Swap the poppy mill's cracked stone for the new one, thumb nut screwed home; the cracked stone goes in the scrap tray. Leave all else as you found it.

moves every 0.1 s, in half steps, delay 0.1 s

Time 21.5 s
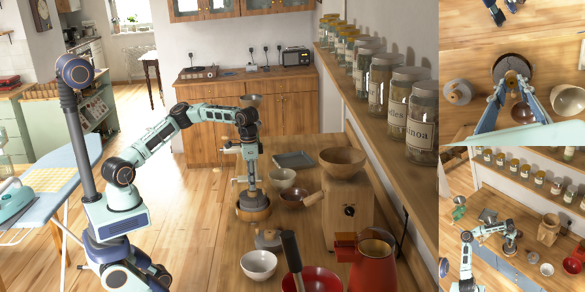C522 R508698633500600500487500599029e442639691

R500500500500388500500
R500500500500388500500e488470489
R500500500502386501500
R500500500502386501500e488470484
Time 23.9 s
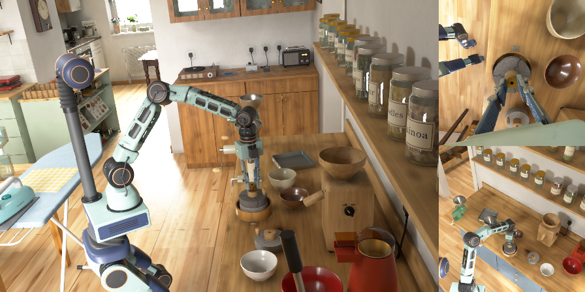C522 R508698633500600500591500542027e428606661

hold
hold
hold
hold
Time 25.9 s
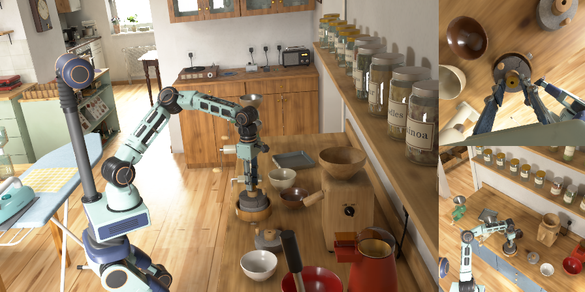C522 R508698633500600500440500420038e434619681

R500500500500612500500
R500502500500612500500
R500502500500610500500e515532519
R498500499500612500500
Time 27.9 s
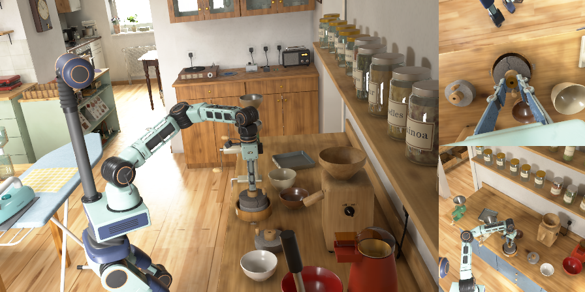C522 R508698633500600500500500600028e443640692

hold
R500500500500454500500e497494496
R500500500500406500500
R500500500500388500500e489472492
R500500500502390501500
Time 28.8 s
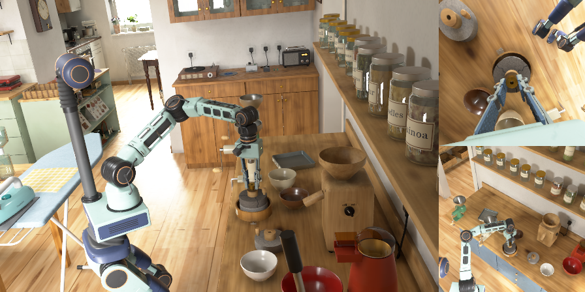C522 R508698633500600499404500529028e439631689

R502498501502388501500e490470481
R502498501500388500500
R502498501500388500500
R502498501502388501500e488470475
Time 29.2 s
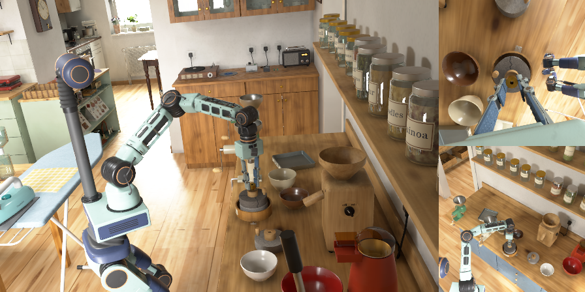C522 R508698633500600500414500449028e436624685

R502498501502386501500
R502498501500388500500e488472475
R502498501501388498500
R502498501501386498500e488474471
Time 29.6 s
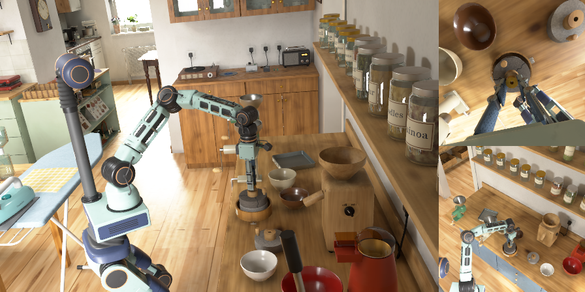C522 R508698633500600499481499402028e434618679

R504498502503386499500
R504498502502386501500
R504498502500388500500e489476469
R504498502501388498500
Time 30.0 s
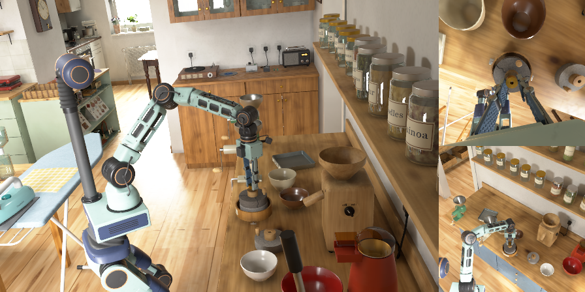C522 R508698633499600500561500420028e431612673

R504498502503388499500e491480470
R504498502503388499500
R504498502501390498500
R504498502501388498500e492486473
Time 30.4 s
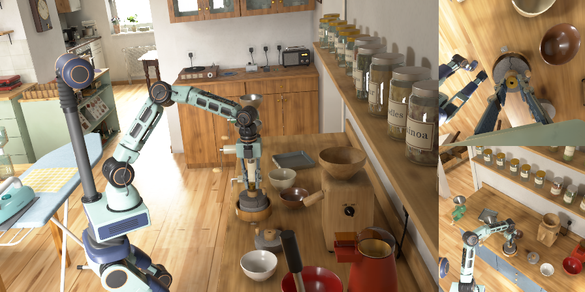C522 R508698633500600500600500492028e429608666

R504498502502388501500
R504498502500396500510
R504498502501434498500
hold
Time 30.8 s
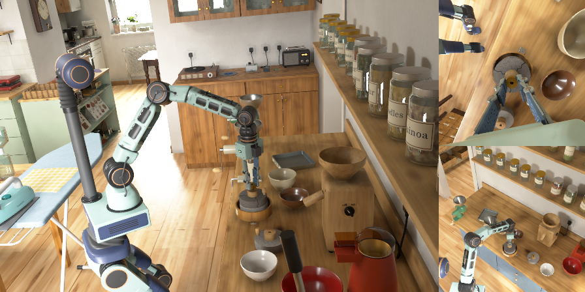C522 R508698633500600499577501564031e428605660

R500500500
R498500499500500500500
hold
hold
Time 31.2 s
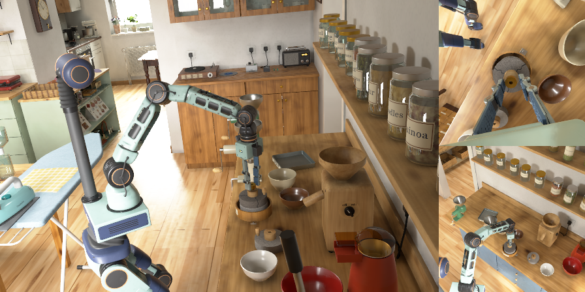C522 R508698633500600500574500567038e428605659

hold
R500500500500548500500e505508516
R500500500500594500500
R499500502500610500500
R500500500500612500500e509514530
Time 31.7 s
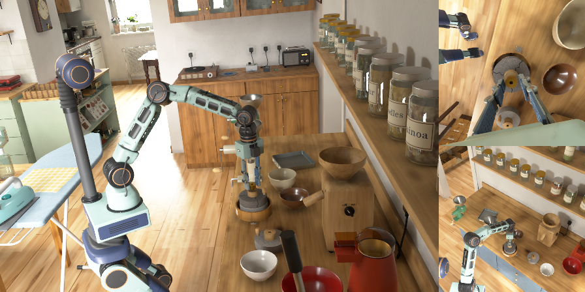C522 R508698634500600500592500539038e428606662

R500500500500612500500
R500502500500610500500
R498502499500612500500e511520531
R500500500500612500500
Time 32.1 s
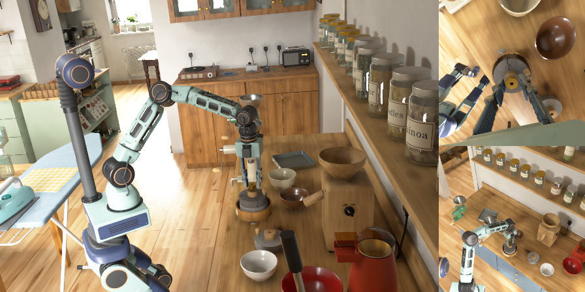C522 R508698633500600500590500457038e430609668

R502500501500610500500e512524532
R500500500500610500500
R500502500500610500500e513526530
R498500499500614500500
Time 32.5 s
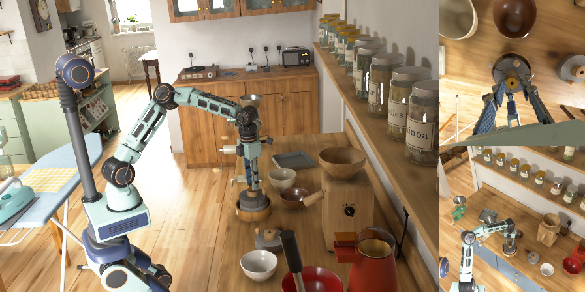C522 R508698634500600500530500405038e432614675

R500500500500614500500e514530528
R500500500500614500500
R500502500500612500500e514532525
R498500499500612500500
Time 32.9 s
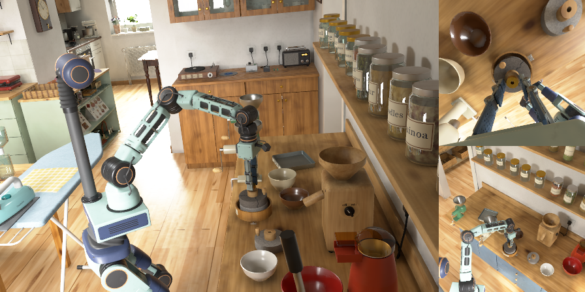C522 R508698634500600500448500415038e434620681

R500502500500612500500e515534522
R500502500500612500500
R500500500500610500500e515532519
R498500499500612500500
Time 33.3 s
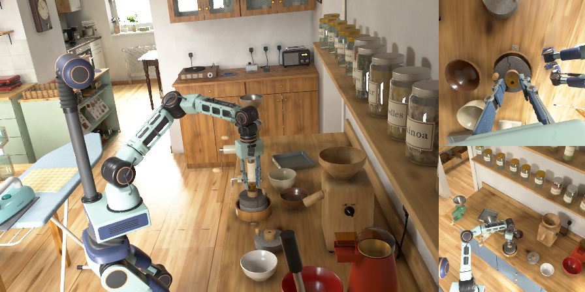C522 R508698634500600500402500481038e437627686

R500502500500614500500e515534515
R500500500500612500500
R500500500500610500500e512532511
R500500500500612500500
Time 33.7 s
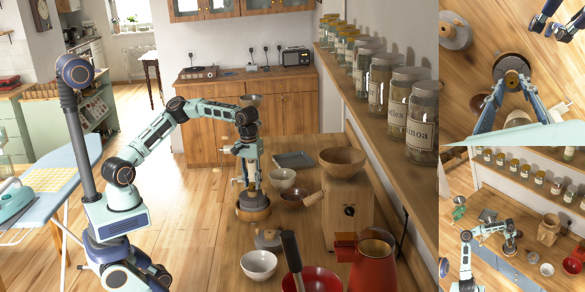C522 R508698633500600500420500560038e440633689

R500502500500612500500e513532509
R498500499500604500500
R498500499500566500500
R500500500
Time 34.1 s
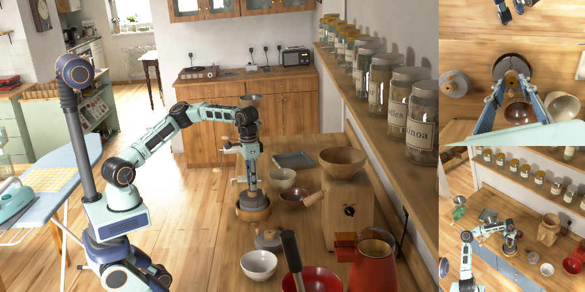C522 R508698633500600500490500599038e443640691

hold
R501500498500500500462
hold
R500500500
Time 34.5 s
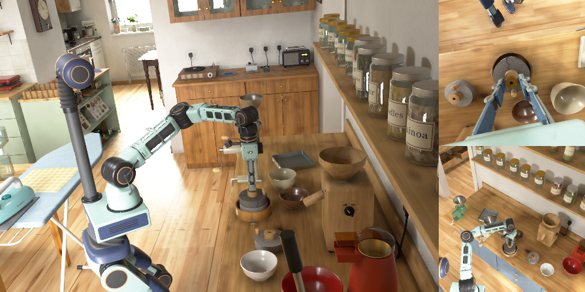C522 R508698633500600500500500600035e443640691

hold
hold
hold
R500500500500452500500e497496501
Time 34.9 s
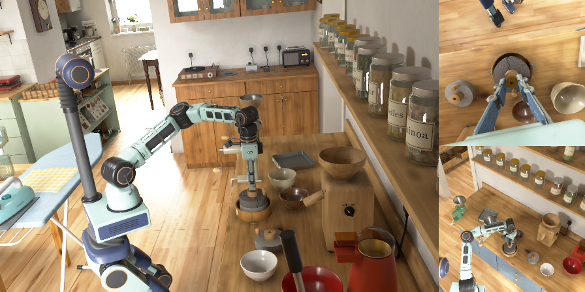C522 R508698633500600500500500600029e443640691

R500500500500406500500
R500500500500388500500
R500500500500388500500e487470491
R500500500500388500500
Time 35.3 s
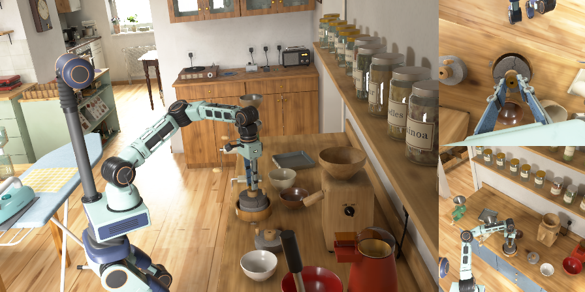C522 R508698633500600500448500586028e441636690

R500500500500388500500e488470489
R500500500500388500500
R500500500502388501500e486468483
R500500500502388501500
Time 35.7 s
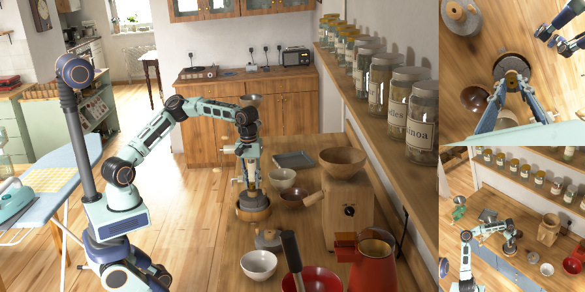C522 R508698633500600499402500518028e439630688

R500500500502390501500e488470480
R500500500502388501500
R500500500502390501500e487470477
R500498500500388500500
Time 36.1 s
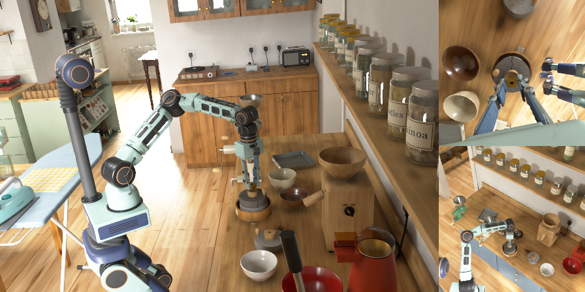C522 R508698633500600500421500439028e436623683

R500498500500388500500e488472475
R500498500502388501500
R500498500500390500500
R500498500502388501500e488474471
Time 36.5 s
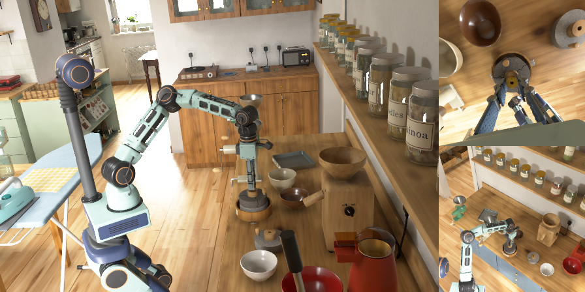C522 R508698633500600500492500400028e433616678

R500498500502386501500
R500498500500388500500e488478471
R498498499503390499500
R498498499502390501500e491482470
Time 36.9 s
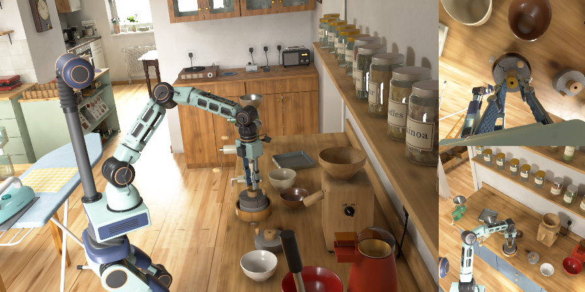C522 R508698633500600499569500427028e430611672

R498498499500388500500
R498498499500388500500
R498498499502388501500e495486472
R498498499502390501500
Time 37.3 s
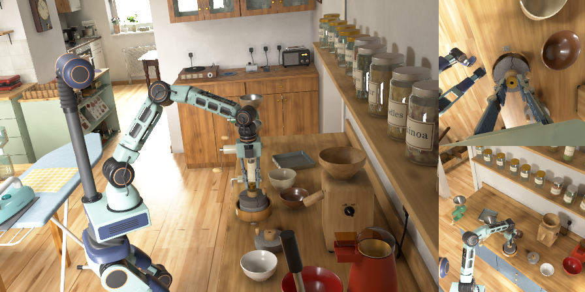C522 R508698633500600500600500503028e428607664

R498498499500396500510
R498498499500436500500
R497498501500476500500
R501500503
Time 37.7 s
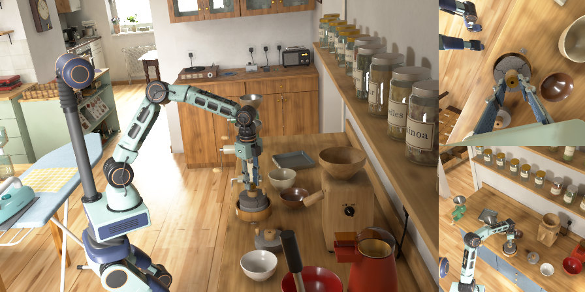C522 R508697633500600500575500566038e427604659

R502500501500500500500
hold
hold
hold
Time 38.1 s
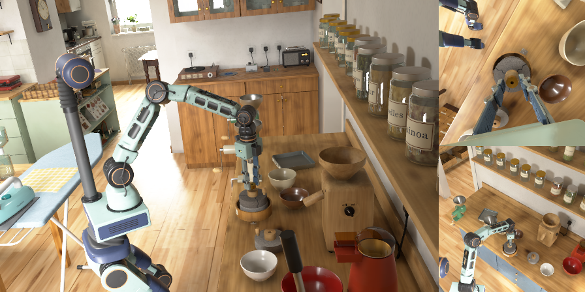C522 R508697633500600500574500567039e427604659

R500500500500546500500e503508515
R500500500500594500500
R499502502500612500500
R500500500500612500500e509514530
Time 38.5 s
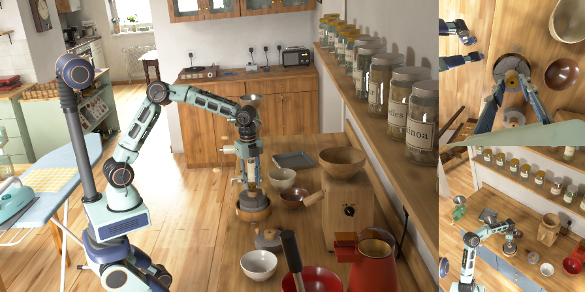C522 R508697633500600500596500529039e428606662

R500500500500612500500
R501500503500614500500
R500502500500610500500e512522532
R500502500500612500500
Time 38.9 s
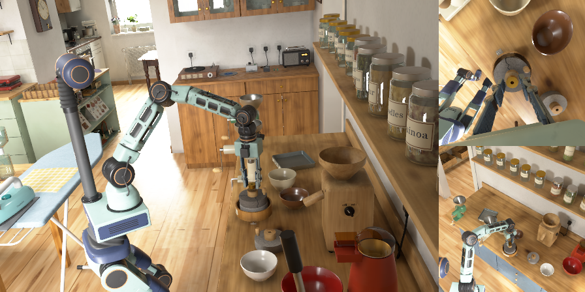C522 R508697633500600500586500448039e429608668

R500500500500612500500
R500500500500610500500e513524530
R500500500500610500500
R502500501500612500500e515530531
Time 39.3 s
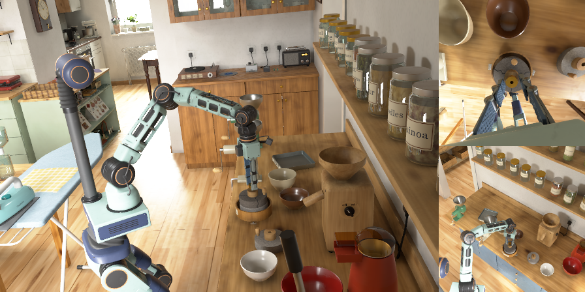C522 R508698633500600500519500402039e431613675

R498500499502612501500
R500502500500614500500e515532526
R500502500500612500500
R500500500500612500500e516534525
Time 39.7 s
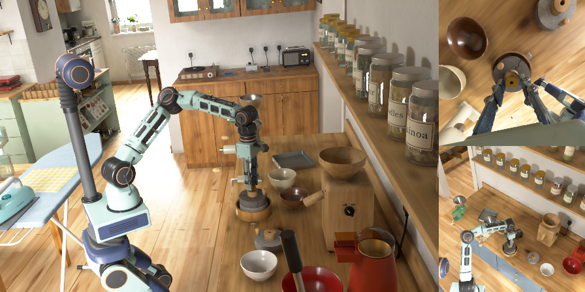C522 R508698633500600500439500420039e434620681

R501500498500612500500
R502502501500612500500
R500502500500612500500e515534519
R500500500500612500500
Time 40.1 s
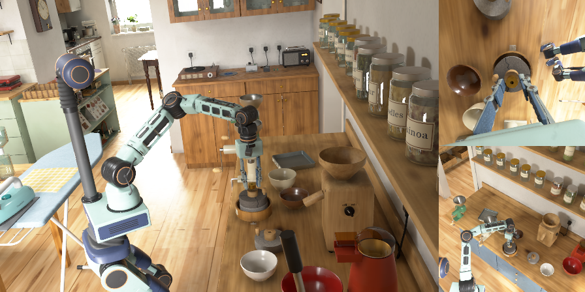C522 R508698633500600500400500491039e437626686

R500500500500614500500e515534515
R500500500500612500500
R500500500500612500500e514532512
R500500500500612500500
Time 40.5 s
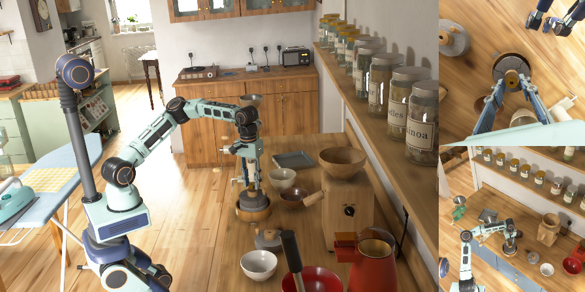C522 R508697633500600500427500569039e440633689

R500502500500610500500e513530509
R500502500500604500500
R500500500500566500500
R500500500500524500500
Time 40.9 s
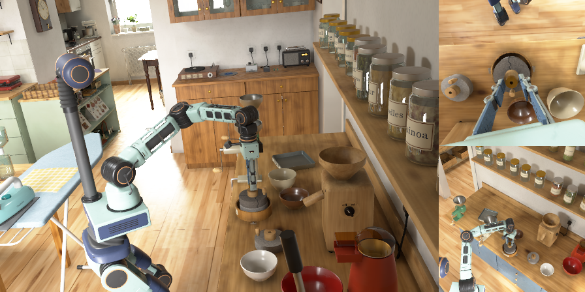C522 R508698633500600500496500600039e443640691

R500500500500504500500
R500500500500500500461
hold
hold
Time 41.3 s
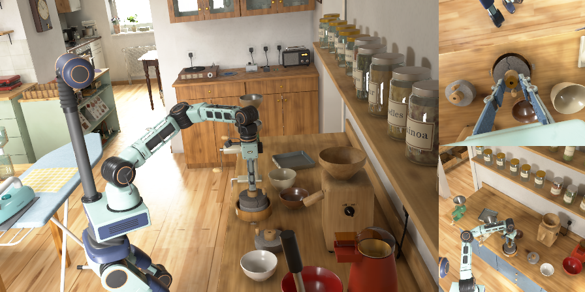C522 R508697633500600500500500600036e443640692

hold
hold
hold
hold
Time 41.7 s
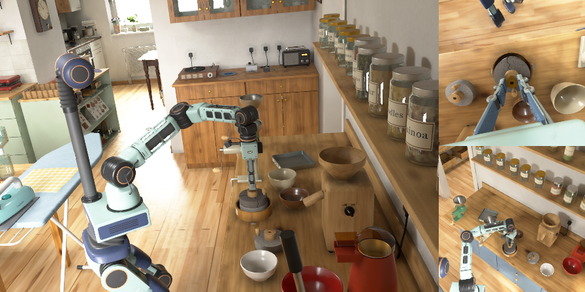C522 R508697633500600500500500600029e443640692

hold
R500500500500454500500e497494496
R500500500500406500500
R502500501500388500500e491474491
R502500501500388500500
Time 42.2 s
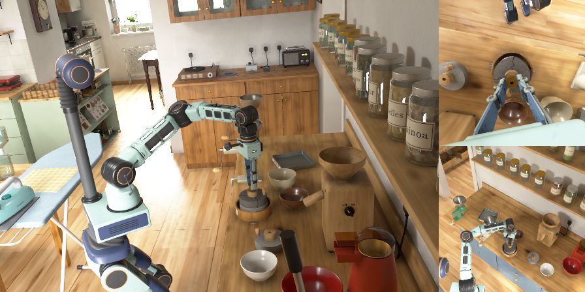C522 R508697633500600500457500590029e442638691

R502500501500388500500e491470488
R502500501502386501500
R502500501502388501500e488470484
R502500501502388501500
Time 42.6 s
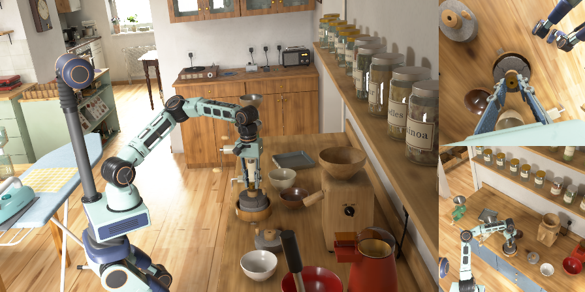C522 R508697633500600500404500528029e439631688

R502500501502388501500e490470481
R502500501502388501500
R502500501502388501500
R502498501502386501500e488470475
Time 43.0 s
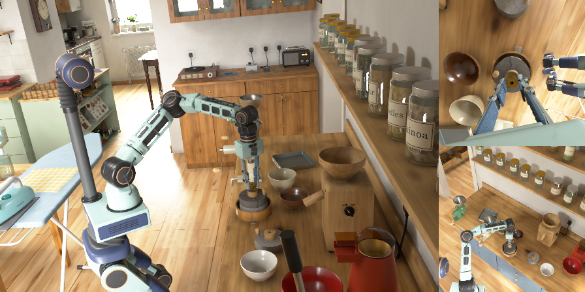C522 R508697633500600500414500448029e437625685

R502498501500388500500
R502498501500388500500
R502498501500386500500e490472472
R502498501502386501500
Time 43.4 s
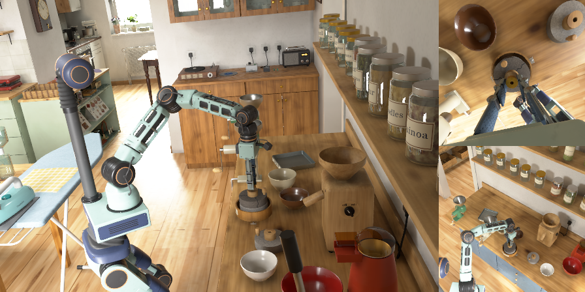C522 R508697633500600500481500402029e434618679

R502498501500388500500e490476472
R503498499501388498500
R503498499503388499500
R503498499503388499500e491480470
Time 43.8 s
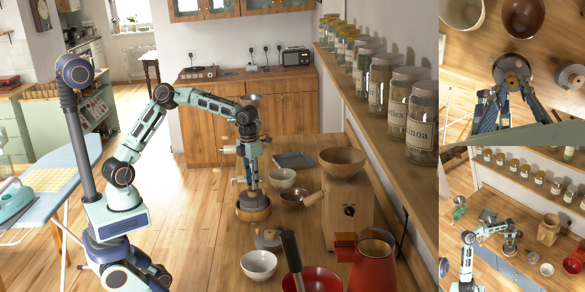C522 R508697633500600499561500421029e431613673

R503498499503390499500
R503498499500388500500
R503498499500388500500
R503498499502388501500e496488470
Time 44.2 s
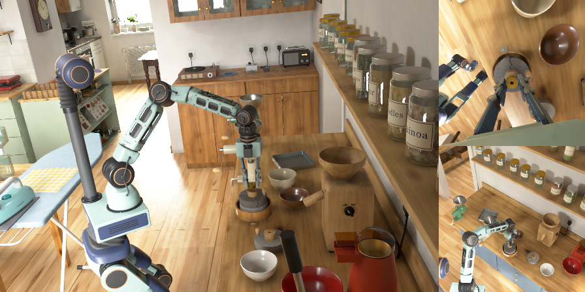C522 R508697633500600499600500492029e429608667

R504498500502388501500
R504498500500396500510
R504498500501434498509
R503498499500476500500
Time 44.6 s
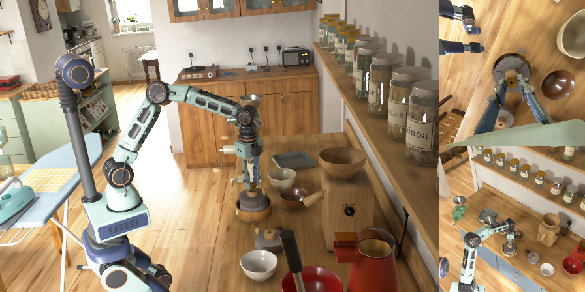C522 R508697633500600500577500564033e428605660

hold
hold
hold
hold
R500500500500548500500e505506516
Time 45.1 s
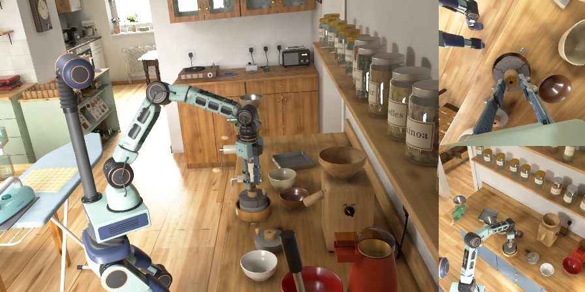C522 R508697633500600500574500567038e428605659

R500500500500594500500
R501502503500610500500
R500502500500612500500e508516532
R500500500500612500500
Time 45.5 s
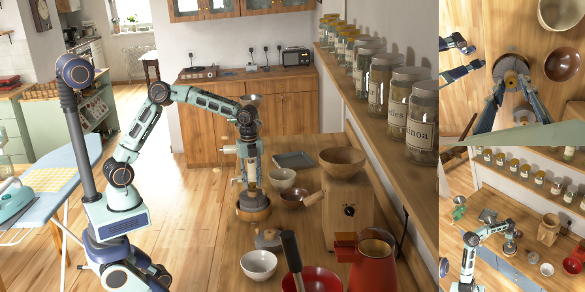C522 R508697633500600500600500509038e429607663

R500500500500612500500
R499500497500612500500e510520533
R498502499500612500500
R501502503499612502500
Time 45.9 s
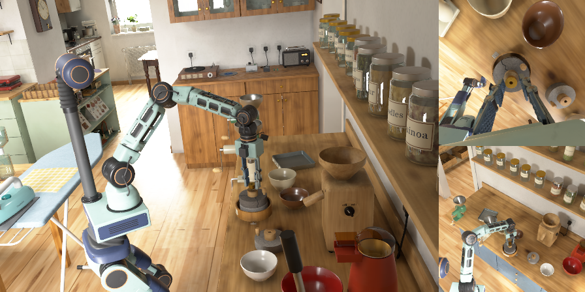C522 R508697633500600500573500431038e430610670

R500500500499612502500e512524529
R500500500500610500500
R499502502500612500500e511528531
R500500500500612500500
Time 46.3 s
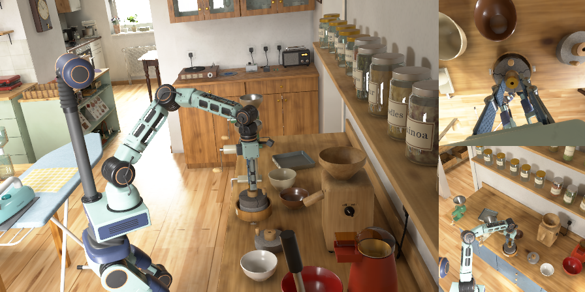C522 R508697633500600500498500400038e433615676

R500500500500612500500e514532528
R500500500500612500500
R500502500500612500500
R500502500500612500500e514534524
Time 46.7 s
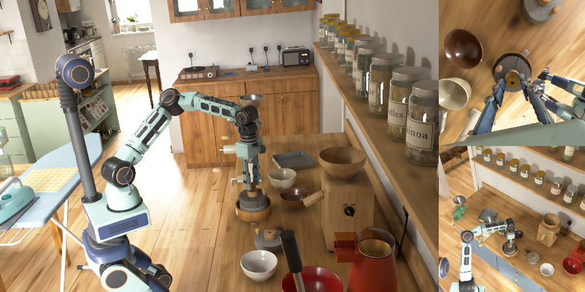C522 R508697633500600500424500435038e435622683

R498502499500610500500
R500500500500612500500
R498500499500612500500e514534517
R500500500500612500500
